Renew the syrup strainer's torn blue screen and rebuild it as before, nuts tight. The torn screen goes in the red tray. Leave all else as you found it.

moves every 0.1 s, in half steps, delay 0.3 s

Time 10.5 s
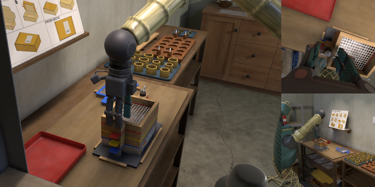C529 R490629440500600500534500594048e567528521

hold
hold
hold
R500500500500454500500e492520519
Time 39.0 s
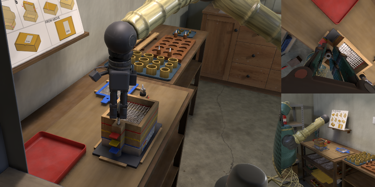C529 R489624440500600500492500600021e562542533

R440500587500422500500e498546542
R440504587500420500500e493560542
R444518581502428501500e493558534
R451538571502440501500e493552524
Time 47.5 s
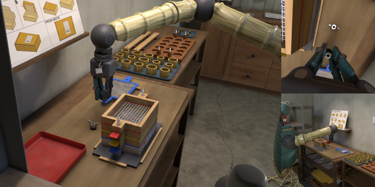C529 R471646497500600500407500536019e568572567

R501530498e499516502
R501514498
hold
hold
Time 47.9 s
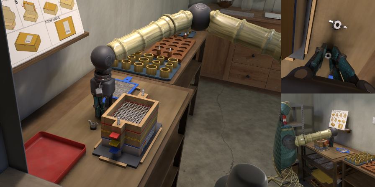C529 R471663497500600500407500536019e566580567

R500498500500500500535
hold
hold
hold
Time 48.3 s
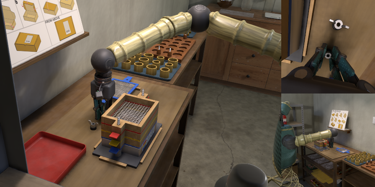C529 R471665497500600500407500536019e565582567

R501488498
R500460500
R500426500e507462500
R500396500e512450501
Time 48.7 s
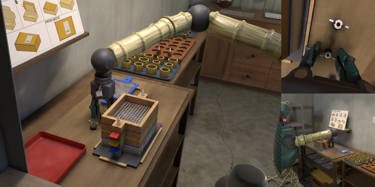C529 R471664497500600500407500536054e565582567

R504384501e515448503
R510384500497500501500e519450508
R523398499492500502500e529456522
R545422502484500506500e545472551
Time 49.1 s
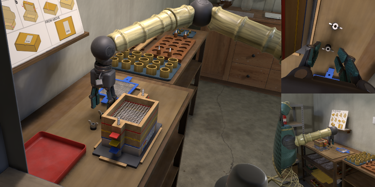C529 R471650497500600500407500536055e567574567

R568448503476500510500e565496581
R595476503466500511500e587520606
R611494501460500512500e604538618
R617502503459500513500e610554615
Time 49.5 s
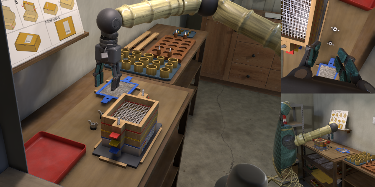C529 R477627497497600493407499536055e574564573

R605508499462500513500e604560599
R576518496470500508500
R546528490481498504500
R519538484490498500500
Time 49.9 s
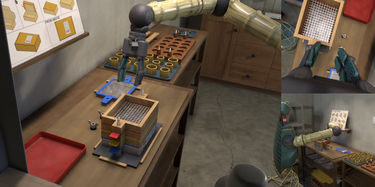C529 R499624497487594468407499536054e595571597

R504542483496500499500
R499536487e491524499
R498526492e493522500
R499514494e497510501
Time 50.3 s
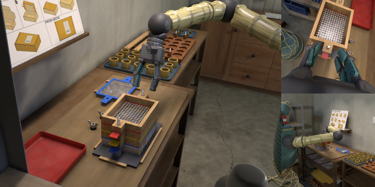C529 R510629495482587454407500536055e606579606

hold
hold
hold
R500500500500500500460
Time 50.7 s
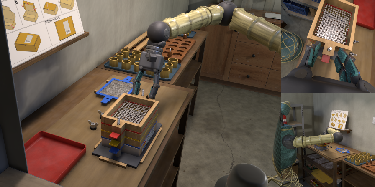C529 R510635493482587453407500536055e605583606

R500500500500500500460
R500500500500500500460
R500500500500500500460
R498500499500500500490
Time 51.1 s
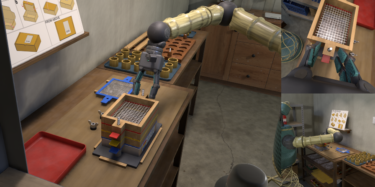C529 R510635493482587453407500536051e605583606

R498500499500500500490
R501500498500500500490
hold
hold
hold
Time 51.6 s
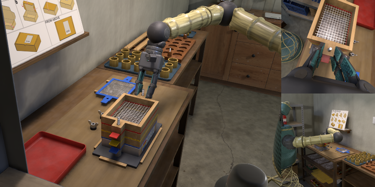C529 R510635493482587453407500536032e605583606

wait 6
R498486499496500502500
R497470498491500503500
R498460499
R498458499
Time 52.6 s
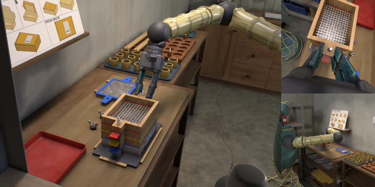C529 R510635493482586453407500536032e605583606

R498456496
R499454497e501486498
R498458499e501490498
R498468499e503490499
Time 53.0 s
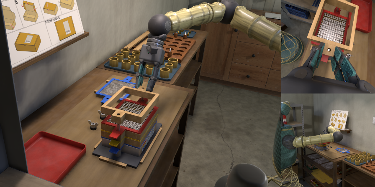C529 R510627493481585450407500536032e606581606

R500480500e501494498
hold
hold
hold
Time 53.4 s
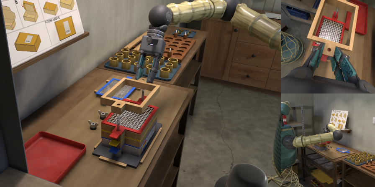C529 R510619493481585450407500536032e607577606

R511500530
R525500563
R536500595e578522546
R542502612500500500500e589524547
R543504617e596520544
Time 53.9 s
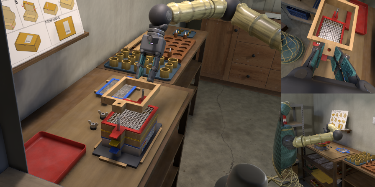C529 R511619496481585450407500536032e609577607

R544500616501500498500e595518539
R545500618503500499500e589522532
R545502618503500499500e590522528
R544502620e589516522
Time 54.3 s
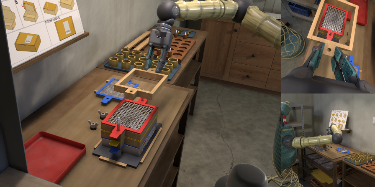C529 R519619519481585450407500536032e628581617

R543504614501500498500e582516518
R538516604e573518514
R532538588e559518509
R521572558e542526507
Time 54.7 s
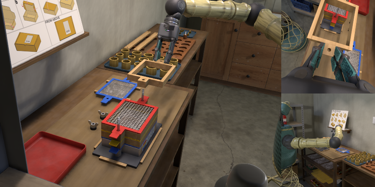C529 R529620545481585451406500535032e648586623

R512598532e524534504
R507614515e515534503
R504616508e504530501
R504602505e502530501
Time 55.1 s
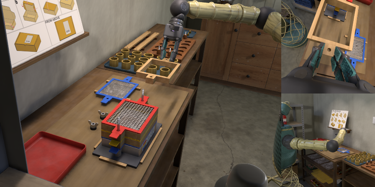C529 R537629564482586452406500535032e662590626

R502578504e501524498
R502554501e497514501
R501536498e498512499
R501514498
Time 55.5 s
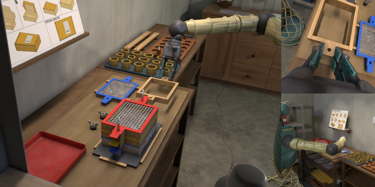C529 R538654567482586452406500535032e664598626

R501502498500500500500
hold
hold
R498502499500500500518
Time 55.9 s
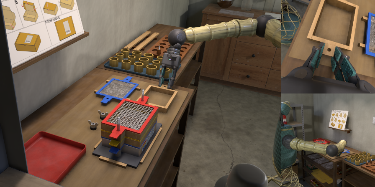C529 R538662567482586452407500536032e664600626

hold
hold
R501500498
R499482497
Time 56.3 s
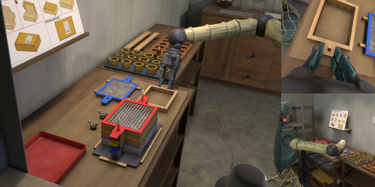C529 R538662567482586453407500536036e664600626

R498452496
R491434477
R480440445e468486497
R468450412e438484491
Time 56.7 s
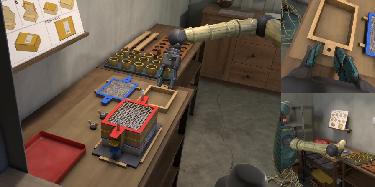C529 R538661567482586453407500536050e664599626

R461464391501500498500e423480488
R456466380e412480483
R456466377e402482476
R456468377e403478472
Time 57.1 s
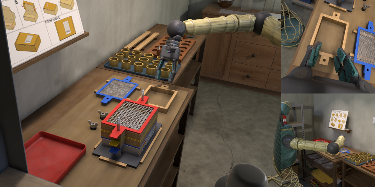C529 R534649556482586453407500536050e657595625

R455468374e397476466
R456468377e401474461
R457468383e404470456
R463476395e415482458
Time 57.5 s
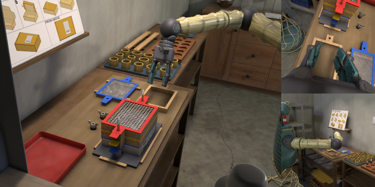C529 R524641530483587453407500536050e636590621

R470488416e431486462
R480512445e453498473
R486530464e470512484
R491536477e481518492
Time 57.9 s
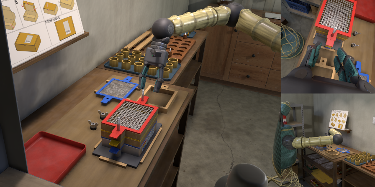C529 R514635504483587453406501535050e614585611

R496536485
R497524491
R499512494
hold
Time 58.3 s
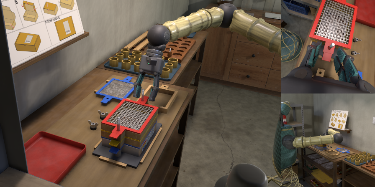C529 R511640495483587453407501536050e606586607

hold
hold
R500498500
hold
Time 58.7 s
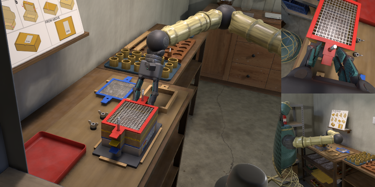C529 R510644493482586453407500536050e604587606

R500498500
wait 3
R500500500500500500460
R500500500500500500460
R500498500500500500460
R500498500500500500464
hold
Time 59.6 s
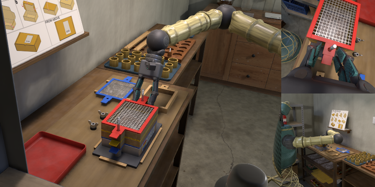C529 R510643493482586453407500536050e605587606

hold
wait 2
R499486497496500502500
R497470498492500504500
R498462499493500503500e512500508
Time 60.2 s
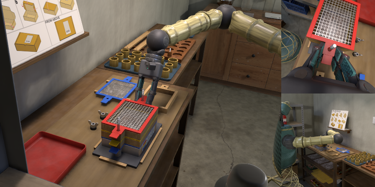C529 R510643494482586453407500536032e605587606

R498462499
R499464497
R499462497
R498462499
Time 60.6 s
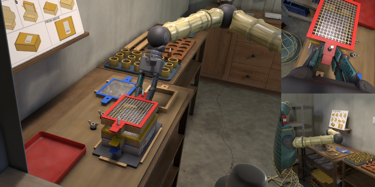C529 R510638494481585450406500535032e606586607

R498464499e503490499
R498460499e503490499
R498454499e503486499
R499456497e503486499
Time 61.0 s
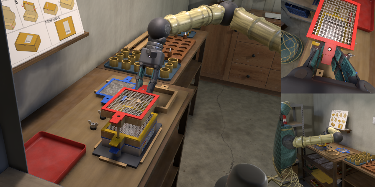C529 R510630494482585451406500535032e606582606

R499468497
R500484500
R499492502497500501500
hold
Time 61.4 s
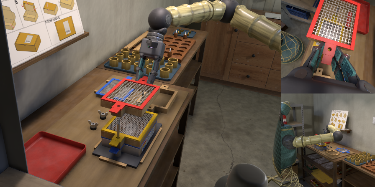C529 R510621493481585450407500535032e606579606

hold
hold
hold
R501498498
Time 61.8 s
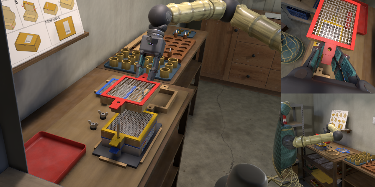C529 R510619494481585450407500536032e607578606

R501500496
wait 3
R512498535
R528500573e560514536
R541500603e584524548
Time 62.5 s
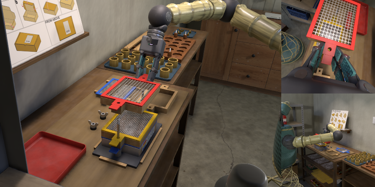C529 R510619493481585450407500535032e606578606

R545502618500500500500e595522549
R547500625e600522545
R547500625501500498500e598522538
R546502627e601518533
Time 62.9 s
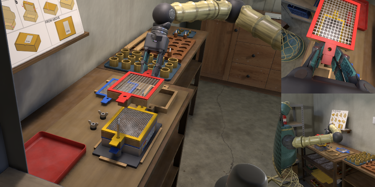C529 R515620507481584450406500535032e618581613

R546504627501500498500e596518527
R547504625e592516522
R545510618e585518517
R536534600501500498500e567522512
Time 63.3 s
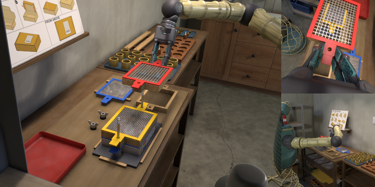C529 R525620535482585451406500535032e640585621

R527562574e550524508
R515596545e537532506
R508614520e519536504
R505612511e511534502
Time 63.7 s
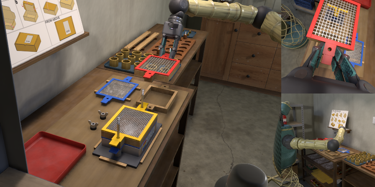C529 R535624560483586451406501535032e658589625

R503590507
R502564504
R503538499
R501516498
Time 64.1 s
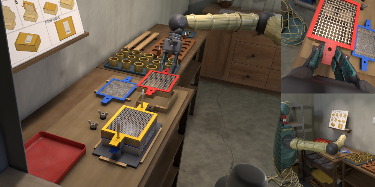C529 R537647567483586452406501535032e663597626

hold
hold
hold
R498500499500500500518
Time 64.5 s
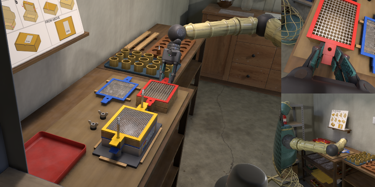C529 R538657568483586452406501535032e664599626

hold
hold
R501498498
R501480498
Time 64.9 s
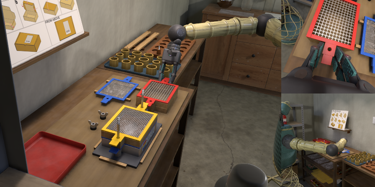C529 R538657568483586452406500535048e664599626

R499450497502502501500
R494436484
R486444457e475488497
R473464423e449490494
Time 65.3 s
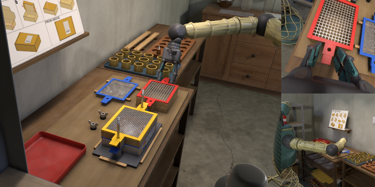C529 R538654568483586452406501535050e664598626

R461482395e425490489
R453488378e405490483
R453492371e403486479
R454492373502500501500e402484474
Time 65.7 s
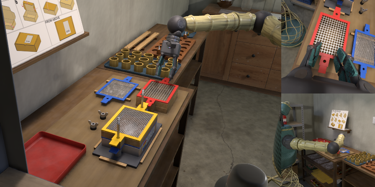C529 R533644556482586453407500536050e658595626

R455492374e396490467
R454490373e394484461
R454492373e394480453
R460500390e409490456
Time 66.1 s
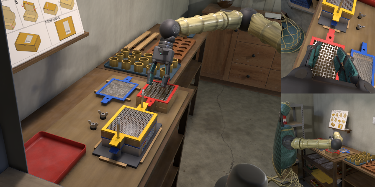C529 R523642528482587454406500535050e637592621

R469504415e430496464
R479518442e454506475
R486534461
R490538476
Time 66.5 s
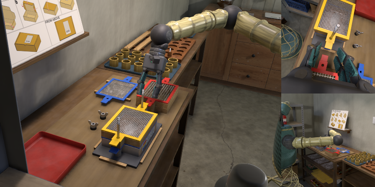C529 R513641502483587454406500535050e614589611

R494536484
R498526489
hold
hold
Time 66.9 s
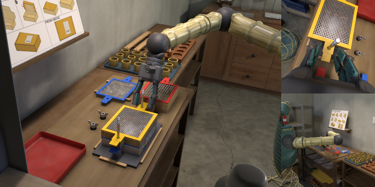C529 R510648494482587454406500535050e605590607

hold
R500500500
hold
R500500500
R499500502
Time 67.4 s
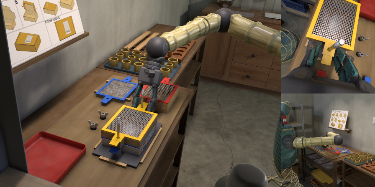C529 R510651493482587454406500535050e604591606

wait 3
R501500498
R502502497
hold
hold
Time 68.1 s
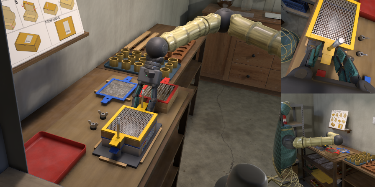C529 R510651494482587454407500535050e604591606

R500498500
hold
hold
hold
R500500500498500499460
